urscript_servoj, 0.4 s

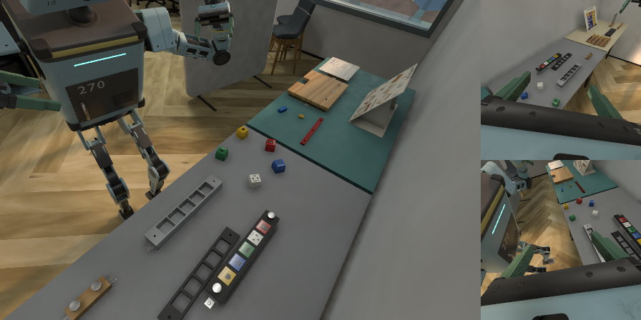R joints 96 50 -26 102 -54 95 -29, 419 -209 467, -4 83 -55, 100 7 3, 110. L joints 40 64 48 135 -70 89 -5, 329 342 460, 70 -59 -40, -70 -67 -24, 110. Torso joints 442. Base. Camera 1031 -232 805, -44 51 -74, 68 73 10
servoj([1.6741, 0.8657, -0.4512, 1.7790, -0.9386, 1.6635, -0.5103]) # right
rq_move(0) # right
servoj([0.7000, 1.1089, 0.8362, 2.3597, -1.2231, 1.5461, -0.0897]) # left
rq_move(0) # left
set_torso([0.442])
set_base([0.000, 0.000, 0.0000])

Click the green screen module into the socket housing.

servoj([1.6771, 0.8642, -0.4522, 1.7802, -0.9388, 1.6630, -0.5071]) # right
servoj([0.7004, 1.1072, 0.8394, 2.3582, -1.2214, 1.5493, -0.0912]) # left
set_base([0.081, -0.026, 0.0842])
